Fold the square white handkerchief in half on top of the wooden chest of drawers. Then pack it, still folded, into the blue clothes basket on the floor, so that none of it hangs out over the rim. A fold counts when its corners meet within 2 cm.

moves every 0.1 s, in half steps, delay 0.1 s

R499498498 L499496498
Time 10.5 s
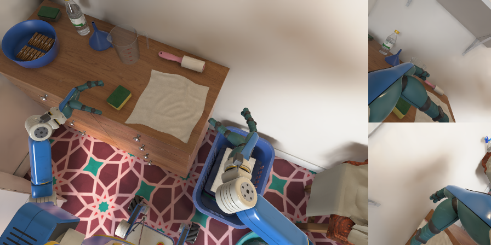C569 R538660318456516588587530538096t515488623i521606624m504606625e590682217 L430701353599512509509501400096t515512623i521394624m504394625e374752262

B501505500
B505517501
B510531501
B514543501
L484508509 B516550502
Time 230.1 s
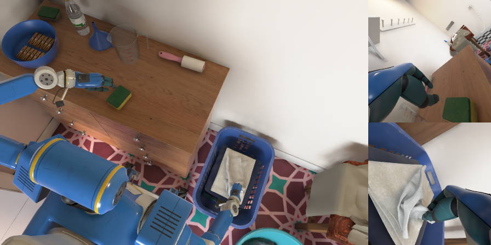C569 R592880293544590507522482596000t514539626i516554626m506545562e526785222 L433716371541589521410543491010t515471624i515435625m506457574e325675314

R511508485
R507504491
hold
hold
hold
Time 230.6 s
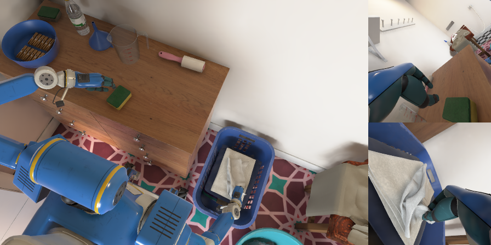C569 R595882290544589507522481596000t514539626i516554626m506545562e526786224 L433716371541589521410543491010t515471624i515435625m506457574e325675314

R502482510498498501500
R502466521494496502500
R500448530490494502500
R497442534490494502500
R495436541491494504500
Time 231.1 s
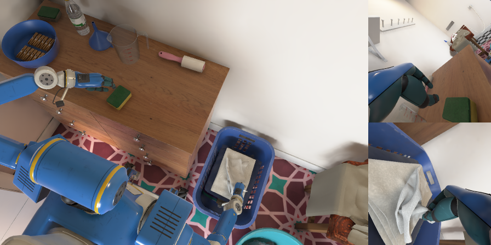C569 R595875295544590504520486597000t514539626i516554626m506545562e532781220 L433716371541589521410543491010t515471624i515435625m506457574e325675314

R495430545491494504500e592424503
R495424550490496502500
R494422552490498502500
R491420556490500502500
R491416556492500501500
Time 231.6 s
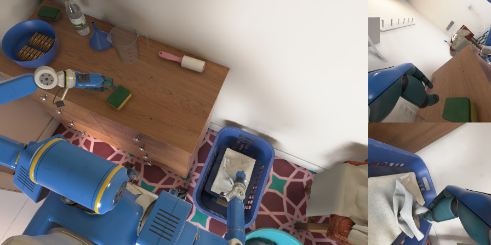C569 R593858307542591498517494598000t514539626i516554626m506545562e552764221 L433716371540589521410543491010t515471624i515435625m506457574e325675314

R491412556494500500500
R493408555
R493404557498500501500
R493402555
R493398551
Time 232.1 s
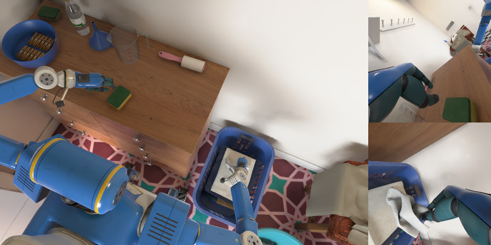C569 R592836320542591494517498598000t514539626i516554626m506545562e564750228 L433716371540589521410543491010t515471624i515435625m506457574e325675314

R491394541e527440519
R488388529e526430511
R486384519
R485382511
R484380509
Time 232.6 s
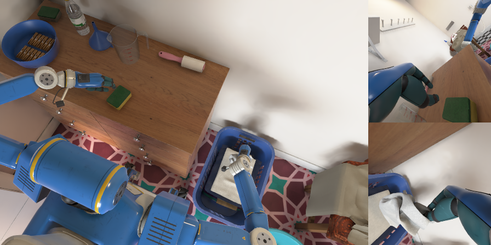C569 R589810328542591494517498598000t514539626i516554626m506545562e570734231 L433717371540589521410543491010t515471624i515435625m506457574e325675314

R484380504
R486378504
R487380499
R488378498
R490380496
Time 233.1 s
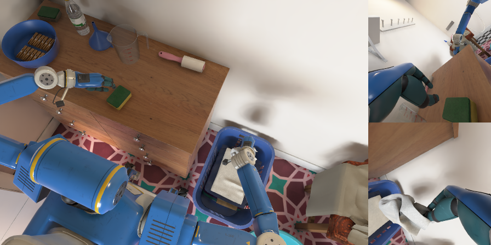C569 R586780329542591495517498598000t514539626i516554626m506545562e572715229 L433716371540589521410543491010t515471624i515435625m506457574e325675314

R490382496
R490388496
R491400495
R494422496
R495444498500498500500
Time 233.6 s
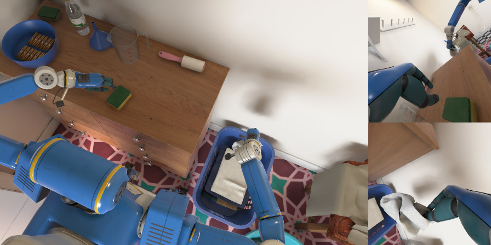C569 R583753329542591494517498598000t514539626i516554626m506545562e569697226 L433716371541589521410543491010t515471624i515435625m506457574e325675314

R497472499
hold
hold
R499498498
hold
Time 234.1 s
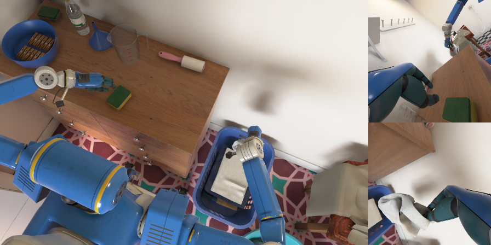C569 R583748329542591495516498599000t514539626i516554626m506545562e568693225 L433716371540589521410543491010t515471624i515435625m506457574e325675314

hold
R499494498 L499494498
R499488498e501492502 L499488498e501492502
R499480498e501484502 L497480499e501482502
R499472498e501474502 L497472499e501472502
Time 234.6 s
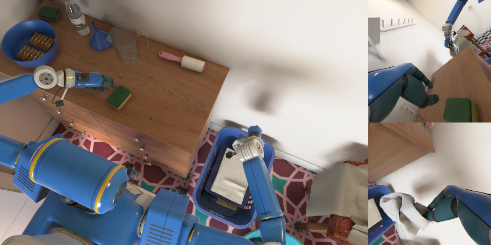C569 R583747329542591495517498599000t514539626i516554626m506545562e568692225 L433715371540589521410543491010t515471624i515435625m506457574e325675314

R499464498e501468502 L499466498e501466502
R499456498e501460502 L499458498e501460502
R499448498e501456502 L499450498e500454500
R499442498e501452502 L497442497e500452500
R499440498e501450502 L497442499e500452500
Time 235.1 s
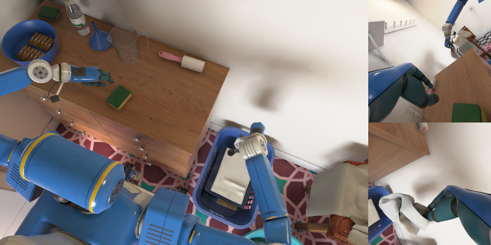C569 R583737329542591495517498599000t514539626i516554626m506545562e568683225 L433705371541589521410543491010t515471624i515435625m506457574e325666314

R499444498e501450502 L499444498e500452500
R497448499e501454502 L499448498e501452502
R497450499e501454502 L499450498e500452500
R499450498e501454502 L497450499e500452500
R499450498e501454502 L497452499e501454502
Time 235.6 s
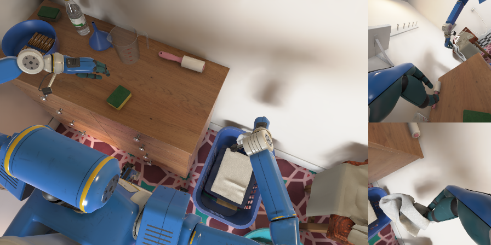C569 R583724329542591495517498599000t514539626i516554626m506545562e568671225 L433692371540589521410543491010t515471624i515435625m506457574e325654314

R499450498e501454502 L499450498e501454502
R499452498e501456502 L499452498e501454502
R499450498e501456502 L499452498e500454500
R499452498e501456502 L497452499e500456500
R499454498e501458502 L497454499e500458500
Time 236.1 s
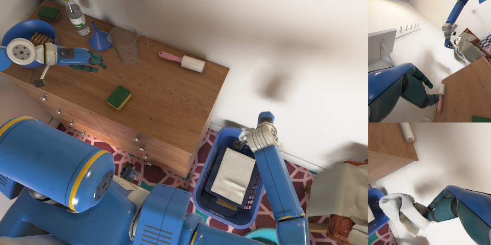C569 R583714329542591495517498599000t514539626i516554626m506545562e568659225 L433682371540589521410543491010t515471624i515435625m506457574e325642314

R499454498e501460502 L499454498e501458502
R497454499e501460502 L499456498e501458502
R497454499e501460502 L498456496e501458502
R499456498e501458502 L497456497e498458501
R499452498e501456502 L497452499e501454502
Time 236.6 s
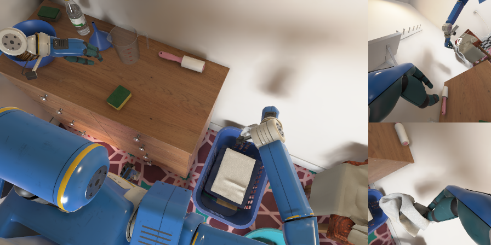C569 R583702329542591495517498599000t514539626i516554626m506545562e568649225 L433670371540589521410543491010t515471624i515435625m506457574e325631313

R499450498e501456502 L499450498e501454502
R499452498e501456502 L499454498e501454502
R499454498e501456502 L499454498e501456502
R499452498e501456502 L497454499e501456502
R497452499e501458502 L497452499e500456500
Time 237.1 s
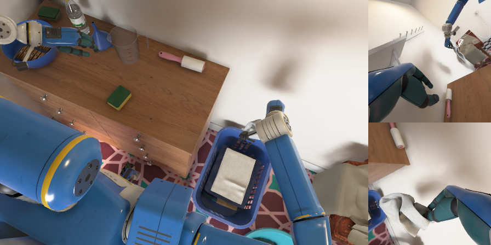C569 R583692329542591495517498599000t514539626i516554626m506545562e568637225 L433660371540589521410543491010t515471624i515435625m506457574e325620314

R499454498e501458502 L498454496e500456500
R499454498e501458502 L498454496e501458502
R499454498e501458502 L499454498e499458503
R498452496e501458502 L497454499e501456502
R497452497e501458502 L497454499e501456502
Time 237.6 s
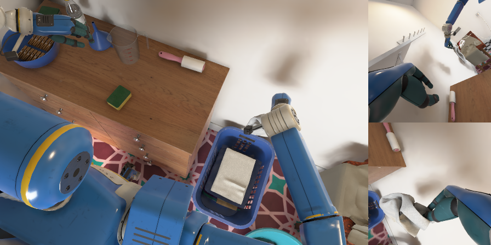C569 R583680329542591495517498599000t514539626i516554626m506545562e568626225 L433648371540589521410543491010t515471624i515435625m506457574e325609314

R497452499e501458502 L497454497e500456500
R499456498e502458504 L498456496e501456502
R499464498e503460503 L499464498e500456504
R499472498e503470503 L499472498e500466504
R497482499e501482502 L499482498e499480503
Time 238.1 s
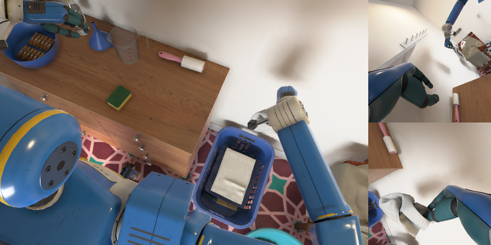C569 R583670329542591495517498599000t514539626i516554626m506545562e568615225 L433638371541589521410543491010t515471624i515435625m506457574e325598314

hold
L497494499
R498494496
hold
hold
